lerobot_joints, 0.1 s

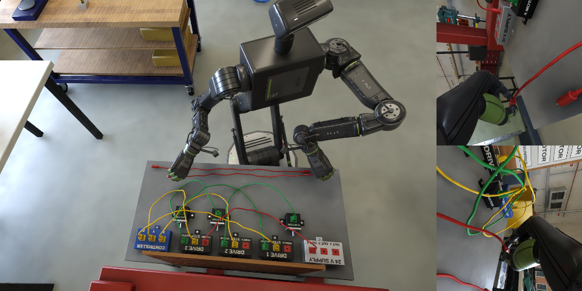R joints -28 19 37 141 -7 -79 -6, 243 -535 83, -14 -66 -74, 92 -37 15, 2, tips 15 33 124, 16 57 125, 6 44 68, -10 40 59, -21 40 54. L joints 89 13 -113 118 41 -109 81, 417 91 75, 15 63 -76, -98 22 0, 2, tips 15 -35 123, 16 -59 125, 7 -45 63, -10 -42 56, -22 -42 51. Torso joints 454. Base. Camera 718 -380 1137, -47 6 -88, 26 96 -8
{"right_j1.pos": -27.7, "right_j2.pos": 18.6, "right_j3.pos": 37.5, "right_j4.pos": 141.1, "right_j5.pos": -7.1, "right_j6.pos": -79.2, "right_j7.pos": -6.5, "right_grip.pos": 2, "right_thumb_x.pos": 15.5, "right_thumb_y.pos": 33.2, "right_thumb_z.pos": 124.3, "right_index_x.pos": 15.9, "right_index_y.pos": 56.9, "right_index_z.pos": 125.5, "right_middle_x.pos": 6.1, "right_middle_y.pos": 44.0, "right_middle_z.pos": 67.6, "right_ring_x.pos": -9.6, "right_ring_y.pos": 40.3, "right_ring_z.pos": 59.4, "right_little_x.pos": -21.2, "right_little_y.pos": 39.9, "right_little_z.pos": 53.6, "left_j1.pos": 88.6, "left_j2.pos": 12.5, "left_j3.pos": -113.1, "left_j4.pos": 117.9, "left_j5.pos": 41.1, "left_j6.pos": -109.4, "left_j7.pos": 81.3, "left_grip.pos": 2, "left_thumb_x.pos": 15.3, "left_thumb_y.pos": -35.1, "left_thumb_z.pos": 123.5, "left_index_x.pos": 15.7, "left_index_y.pos": -59.4, "left_index_z.pos": 125.2, "left_middle_x.pos": 6.8, "left_middle_y.pos": -44.6, "left_middle_z.pos": 63.0, "left_ring_x.pos": -9.8, "left_ring_y.pos": -41.6, "left_ring_z.pos": 56.5, "left_little_x.pos": -22.0, "left_little_y.pos": -41.9, "left_little_z.pos": 51.2, "t1.pos": 454.1, "forward.pos": 0.0, "left.pos": 0.0, "turn_left.pos": 0.0}

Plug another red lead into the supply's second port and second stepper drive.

{"right_j1.pos": -17.8, "right_j2.pos": 20.7, "right_j3.pos": 35.1, "right_j4.pos": 141.7, "right_j5.pos": -9.8, "right_j6.pos": -88.8, "right_j7.pos": -2.2, "right_grip.pos": 0, "right_thumb_x.pos": 16.9, "right_thumb_y.pos": 43.0, "right_thumb_z.pos": 121.2, "right_index_x.pos": 17.2, "right_index_y.pos": 48.1, "right_index_z.pos": 122.6, "right_middle_x.pos": 6.1, "right_middle_y.pos": 43.9, "right_middle_z.pos": 65.4, "right_ring_x.pos": -9.6, "right_ring_y.pos": 41.3, "right_ring_z.pos": 56.4, "right_little_x.pos": -21.2, "right_little_y.pos": 40.9, "right_little_z.pos": 51.6, "left_j1.pos": 95.5, "left_j2.pos": 16.1, "left_j3.pos": -111.1, "left_j4.pos": 121.6, "left_j5.pos": 47.5, "left_j6.pos": -103.2, "left_j7.pos": 84.0, "left_grip.pos": 0, "left_thumb_x.pos": 16.1, "left_thumb_y.pos": -42.0, "left_thumb_z.pos": 121.3, "left_index_x.pos": 16.7, "left_index_y.pos": -52.0, "left_index_z.pos": 122.8, "left_middle_x.pos": 6.8, "left_middle_y.pos": -44.5, "left_middle_z.pos": 63.0, "left_ring_x.pos": -10.8, "left_ring_y.pos": -42.6, "left_ring_z.pos": 55.5, "left_little_x.pos": -21.6, "left_little_y.pos": -41.9, "left_little_z.pos": 51.0, "t1.pos": 455.4, "forward.pos": 0.1, "left.pos": 0.1, "turn_left.pos": 0.0}
